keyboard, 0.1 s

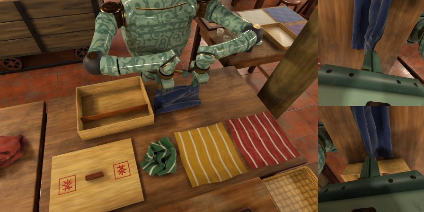R 40 690 624, -5 99 15, 27 16 -95, 2. L 197 691 666, -5 99 16, -28 -17 95, 2. Base. Camera 813, 2 80 60, 100 -3 0

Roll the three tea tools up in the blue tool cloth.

R> d2 s8 i1 L> d2 s8 i1
